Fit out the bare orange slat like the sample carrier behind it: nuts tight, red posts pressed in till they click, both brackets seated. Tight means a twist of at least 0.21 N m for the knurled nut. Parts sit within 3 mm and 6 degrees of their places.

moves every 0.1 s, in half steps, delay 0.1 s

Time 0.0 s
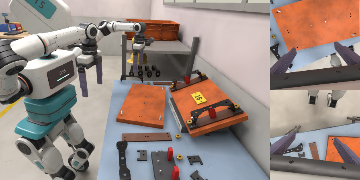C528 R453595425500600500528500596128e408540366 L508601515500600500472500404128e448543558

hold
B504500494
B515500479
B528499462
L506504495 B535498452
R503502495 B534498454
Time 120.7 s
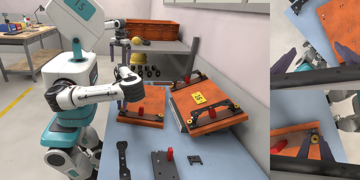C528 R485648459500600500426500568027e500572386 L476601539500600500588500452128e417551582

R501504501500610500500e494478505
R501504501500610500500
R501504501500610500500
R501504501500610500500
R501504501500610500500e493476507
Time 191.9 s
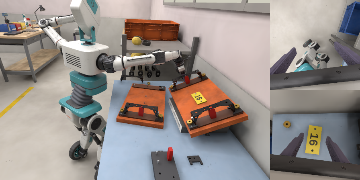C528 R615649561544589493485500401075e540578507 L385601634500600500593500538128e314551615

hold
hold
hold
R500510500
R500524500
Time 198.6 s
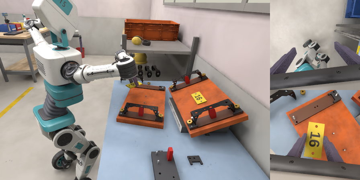C528 R506635523535589529563500422055e493569429 L373601601500600500598500518128e300551597

R501502499 B521499451
B525498440
L501498499 B527498435
B527498436
B525499442
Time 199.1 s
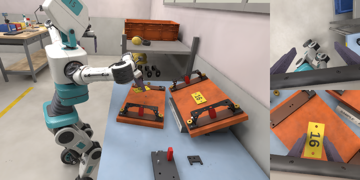C528 R520635501540589520544500410055e488569412 L408601607500600500600500496128e336550618

B520499452
B514499466
L497500500 B507500483
hold
R497498503 L496500501
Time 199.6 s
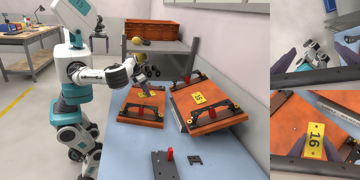C528 R526635489542589516534500406055e483569405 L425601606500600500599500485128e355550626

hold
hold
hold
hold
R499496501500498500500
R500496503500492500500
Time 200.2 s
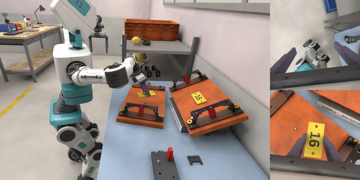C528 R525635490542589516535500406055e483569405 L425601606500600500599500485128e354551626

R500502506500474500500
R497512508500454500500
R494516508500438500500
R493518507501430501500
R493518507503428500500
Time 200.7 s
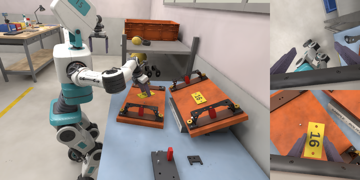C528 R524637491533589530568500427055e479576398 L425601606500600500599500485128e354551626

R493518507501428499500e490518485
R493516504499438499500e500504500
R494514502500450500500
R496510501500466500500
R497506500500480500500
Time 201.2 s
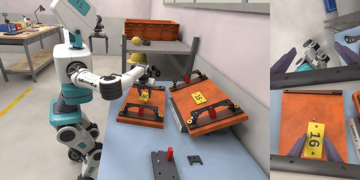C528 R522642493511589544597501475055e479579397 L425601607500600500599500485128e354551626

R497504500499490499500
hold
hold
hold
hold
R502502509
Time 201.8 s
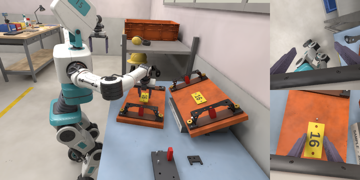C528 R522643493509589544598500481055e479579397 L425601606500600500599500485128e354551626

R504506520
R508512533
R510518545
R509526540
R507530529501500499500
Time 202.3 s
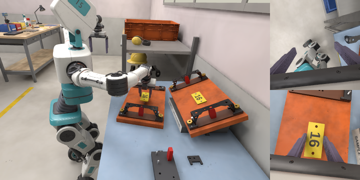C528 R524647502508589544598500481055e486577405 L425601607500600500599500485128e354551626

R503526516
R501520504
R500512500
R499508499
hold
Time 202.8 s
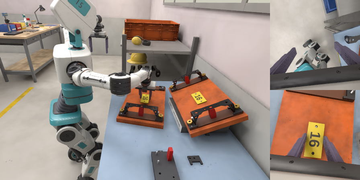C528 R524652503509589545598500481055e487578406 L425601606500600500599500485128e354551626

R500500500
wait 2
R500504500
R500508500
R500508500
R500508500
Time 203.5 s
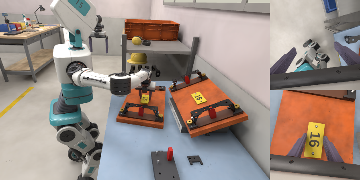C528 R524653504509589545598500481055e487579406 L425601606500600500599500485128e354551626

hold
hold
hold
R500504500500500500513
hold
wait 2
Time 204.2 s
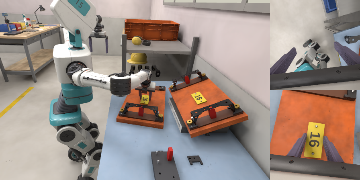C528 R524654504509589545598500481063e487579407 L425601606500600500599500485128e354551626

R500502500
hold
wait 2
R500488500
R500472500500500500484
R501448499500504500500e493476498
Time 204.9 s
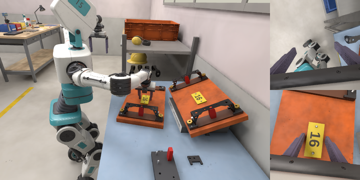C528 R524651504509589545598500481068e487578406 L425601606500600500599500485128e354551626

R503426495500510500500
R507408486500514500500
R511400477499518501500
R519400464499520501500
R524406452500520500500
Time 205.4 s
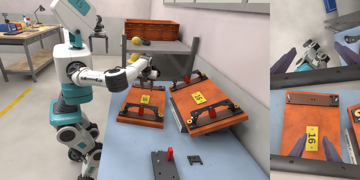C528 R527626498515589543594500467052e482572403 L425601607500600500599500485128e354551626

R532420434500522500500
R539436420499522501500e472494474
R543456409499524501500
R544474402500526500500
R547488400500526500500
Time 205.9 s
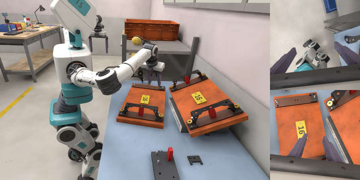C528 R537611476524589539585501447052e475573395 L425601607500600500599500485128e354551626

R548496397500526500500
R548500397497526500500
R548502397497528500500
R548502397499528499500
R548502397499528499500e485506489
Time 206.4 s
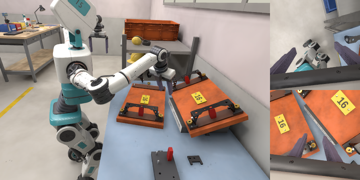C528 R551610447533589532569501427052e469579390 L425601607500600500599500485128e354551626

R548500397499528501500
R548498397499528501500
R546502395499526499500
R546502395499526499500
R545506397499528499500
